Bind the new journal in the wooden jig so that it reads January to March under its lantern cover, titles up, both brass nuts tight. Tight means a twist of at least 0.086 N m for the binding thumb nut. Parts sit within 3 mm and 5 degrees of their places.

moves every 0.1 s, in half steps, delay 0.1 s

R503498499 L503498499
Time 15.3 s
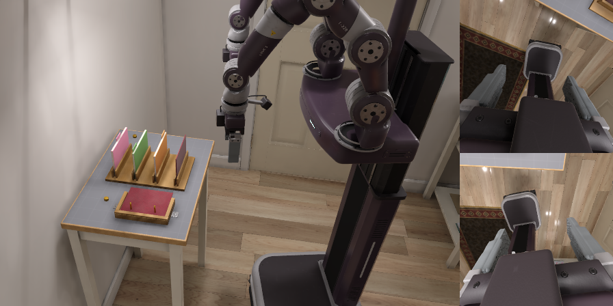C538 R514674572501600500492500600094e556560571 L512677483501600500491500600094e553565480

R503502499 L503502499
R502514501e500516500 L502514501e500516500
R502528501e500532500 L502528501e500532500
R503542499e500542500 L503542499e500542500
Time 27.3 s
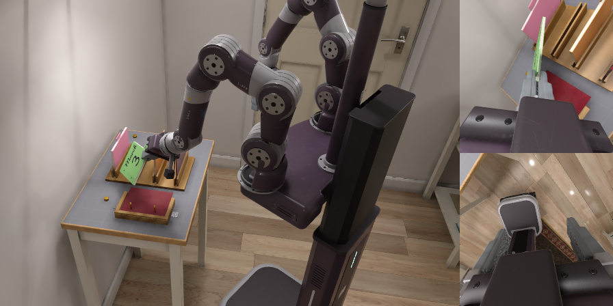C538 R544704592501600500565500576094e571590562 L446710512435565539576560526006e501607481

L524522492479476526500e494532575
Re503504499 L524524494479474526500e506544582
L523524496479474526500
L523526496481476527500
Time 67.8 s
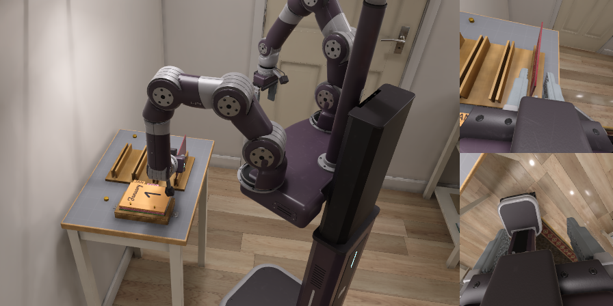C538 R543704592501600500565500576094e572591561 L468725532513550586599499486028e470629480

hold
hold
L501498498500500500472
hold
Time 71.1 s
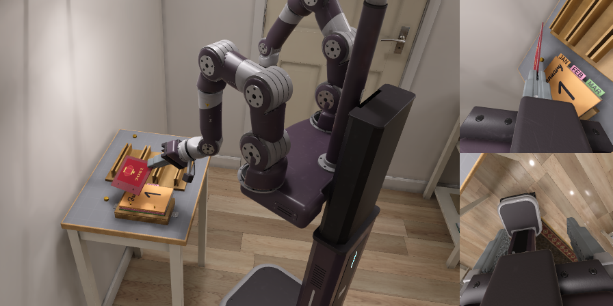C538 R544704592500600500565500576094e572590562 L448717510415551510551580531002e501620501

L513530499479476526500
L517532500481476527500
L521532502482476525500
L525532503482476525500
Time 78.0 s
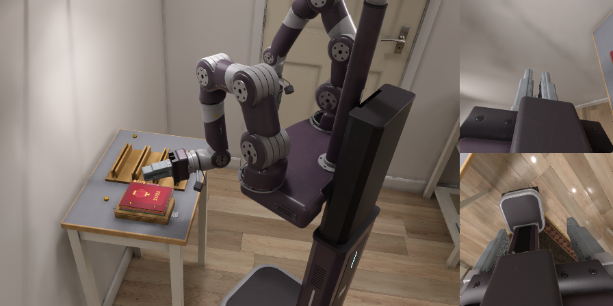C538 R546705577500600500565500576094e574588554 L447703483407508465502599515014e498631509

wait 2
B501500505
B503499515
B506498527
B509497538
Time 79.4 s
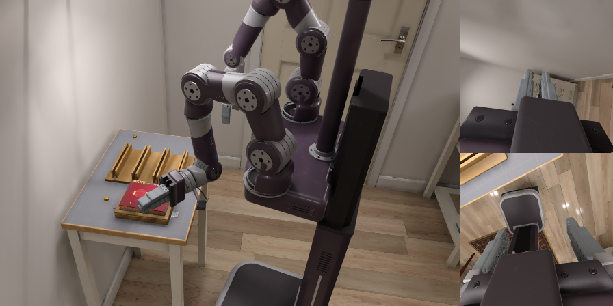C538 R507705569501600500530500595094e539588559 L453703444428507431496599515014e488631486

B518496582
B518496579
B517496574
B515496568
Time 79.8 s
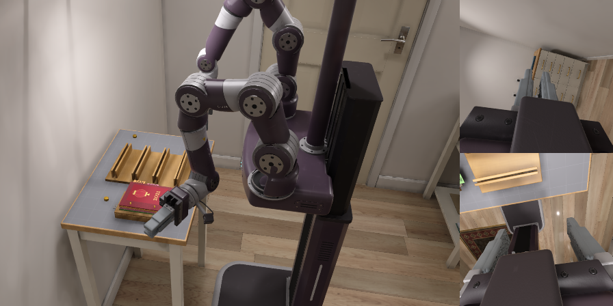C538 R486705558501600500508500600094e520588555 L462703423446508416493599514014e487631473

B513496561
B512497552
B510497542
B507498532
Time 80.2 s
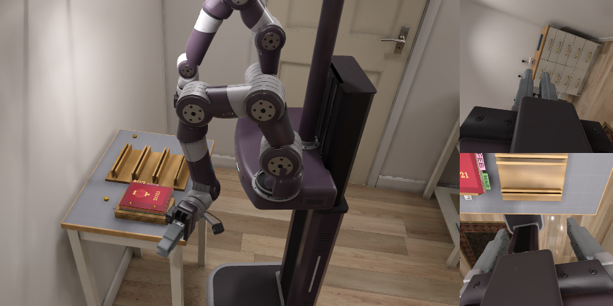C538 R473705547501600500491500600094e508588550 L472703410460507408491599512014e488631464

B504499521
B502500510
hold
L502498501
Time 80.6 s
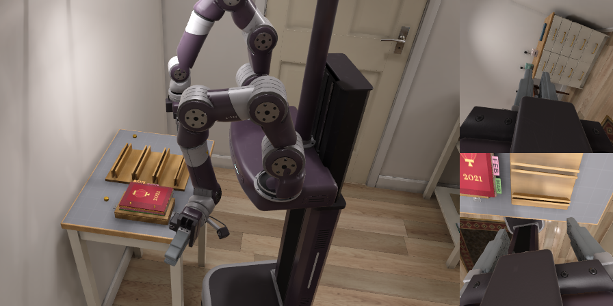C538 R470705542501600500485500599094e505588548 L476703406465508406490599512014e489631462

hold
hold
hold
hold
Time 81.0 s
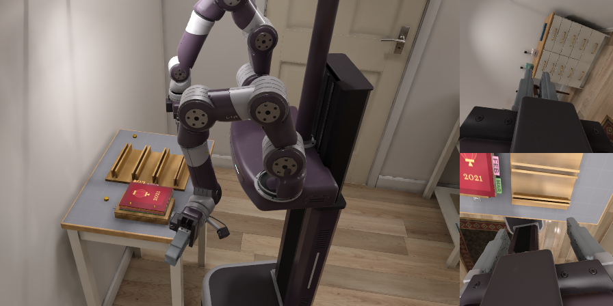C538 R470705543501600500486500599094e505588548 L475703406465508407490599512014e489631462

R496504522500494500460
R492510548500486500460
R500516571500476500461
R511518586502468501500
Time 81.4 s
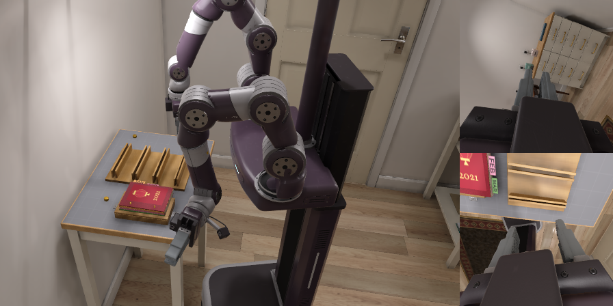C538 R469707549501600500479501598054e503589552 L476703406465508407490599512014e489631462

R530522593502464501500
R542528594502462501500
R554536592502464501500
R561542586504466501500
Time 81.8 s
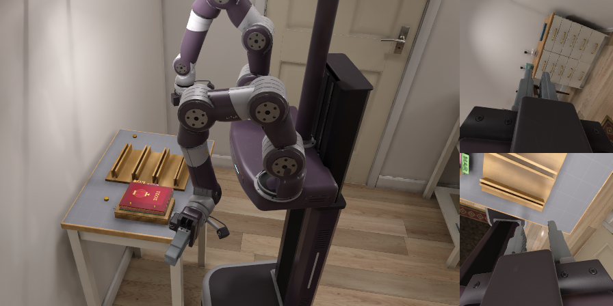C538 R475713568501600499455502589037e501592562 L475703406465507407490599512014e489631462

R565550580504468500500
R564560573504470500500
R555572567503472499500
R539580560503470499500
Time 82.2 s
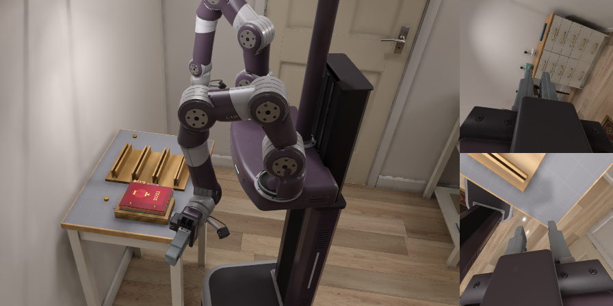C538 R487724583500600499436501577037e496600579 L476703406465508407490599512014e489631462

R498580549502468501500
R456570541502468501500
R422550529502468501500
R399534520502470501500
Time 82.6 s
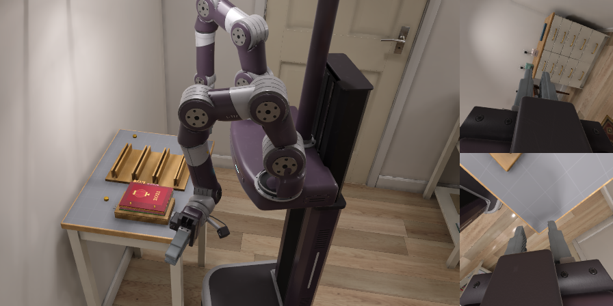C538 R485741593501600499421502561037e488615588 L476703406465507407490599512014e489631462

R388520516502470501500
R387512513501472503500
R388506512501472503500
R389502510501472503500
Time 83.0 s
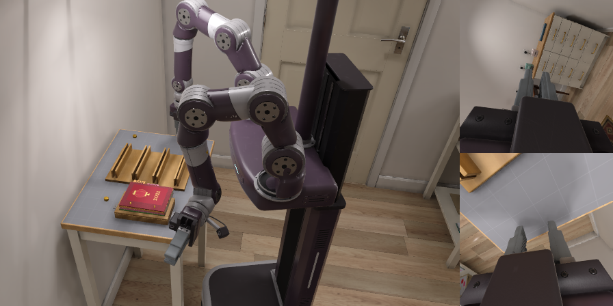C538 R462746596502600500410501543037e474621587 L475703406465508407490599512014e489631462

R389496510501474503500
R390492510499474502500
R397490511499476502500
R408490511499478502500
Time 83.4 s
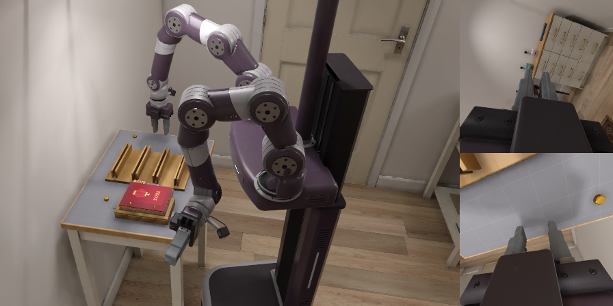C538 R439745599502600500403502525037e466626583 L475703406465508407490599512014e489631462

R421492510501482503500
R432492508501484503500
R446492507499486502500
R457494506499490502500
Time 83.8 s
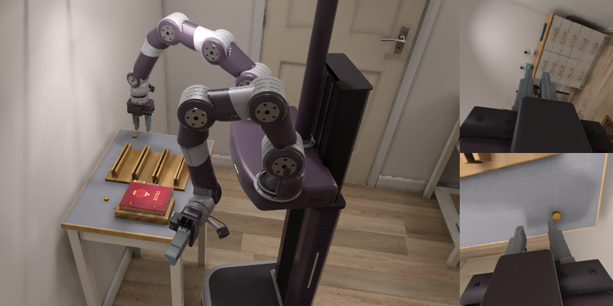C538 R423744601501600500401501512037e462633582 L475703406465508407490599512014e489631462

R470498505501494503500
R481498503
R491498501499498502500
hold
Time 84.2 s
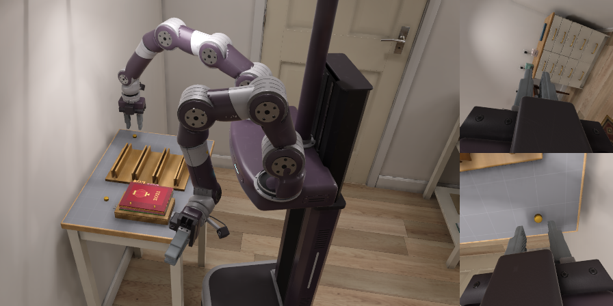C538 R417744602501600500400501508037e460636582 L475703406465507407490599512014e489631462

hold
hold
hold
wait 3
R501514498500500500495
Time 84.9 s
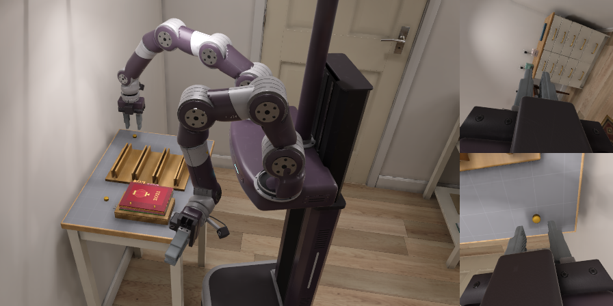C538 R417744602501600500400501508037e460636583 L475703406465507407490599512014e489631462

R501532498
R503538497
R503532499
R503528499
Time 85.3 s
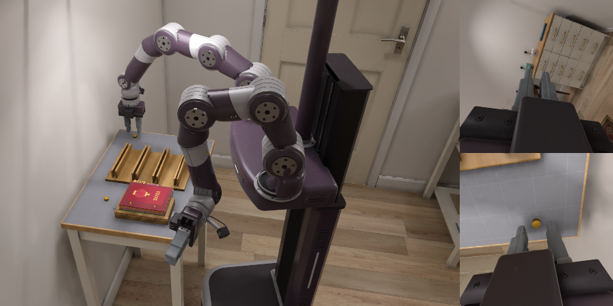C538 R417751602501600499400501508032e459641583 L475703406465507407490599512014e489631462

R503522499
R501514498
R501508498
hold
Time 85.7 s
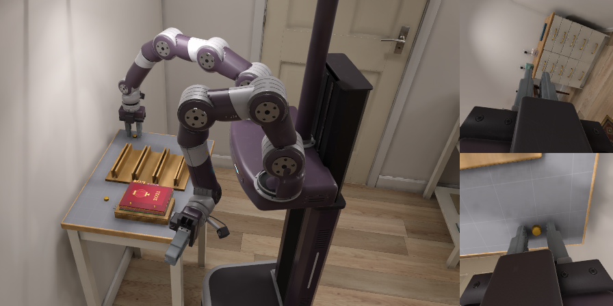C538 R417755602501600499400501508032e458645583 L475703406465507407490599512014e489631462

hold
R503496499502500501468
hold
hold
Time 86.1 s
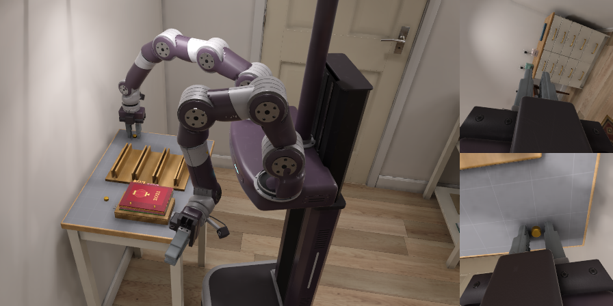C538 R417755602500600500400500508015e458645583 L475703406465507407490599512014e489631462

hold
R503494497
R504478489500496500500
R506458474500490500500
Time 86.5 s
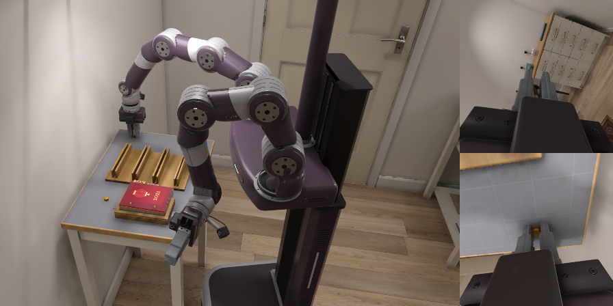C538 R417754601500600500400500507015e458643583 L475703407465507406490599512014e489631462

R510448448500478500500
R515448424498468499500
R518452410498462499500
R518456406498460499500
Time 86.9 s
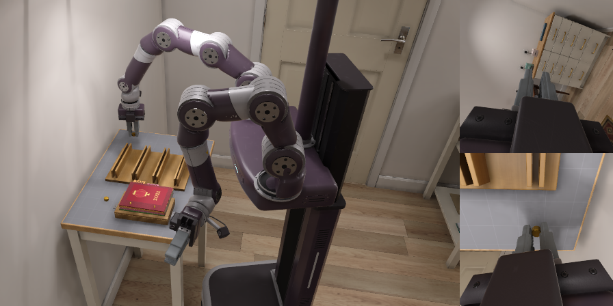C538 R419744588500600500401500487015e460631574 L475703406465507406490599512014e489631462

R519460404498458499500
R518464406498458499500
R519470404498460499500
R517474403498460499500
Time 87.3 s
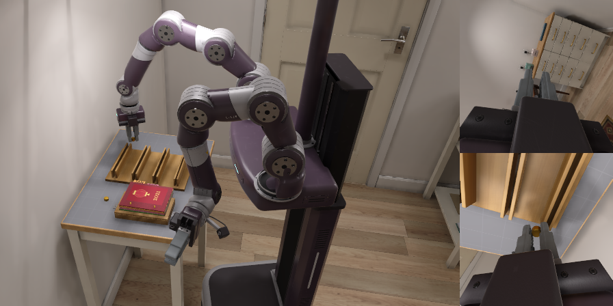C538 R423737568500600500409500459015e462622562 L475703406465507406490599512014e489631462

R517480403500458500500
R515488403500458500500
R517496402498458499500
R515500403498460499500
